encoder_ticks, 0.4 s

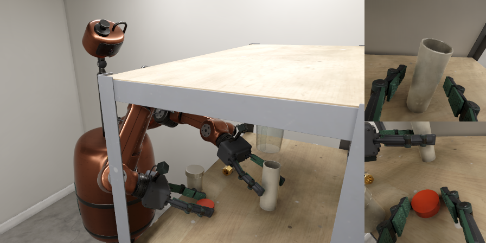R joints 158 37 81 140 76 95 -145, 265 -573 23, 89 -1 -46, -1 -100 0, 64. L joints 137 -12 -104 33 -15 18 -16, 457 -599 74, 33 -89 -32, -94 -34 0, 76. Torso joints 488. Camera 68 -1198 512, 21 92 -34, 97 -23 -2
3846,2472,2972,3636,2911,3132,402,64,3608,1910,860,2418,1877,2257,1865,76,488

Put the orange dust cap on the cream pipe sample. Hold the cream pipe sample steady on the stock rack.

3843,2471,2972,3633,2910,3131,407,24,3610,1909,856,2415,1877,2262,1868,36,488
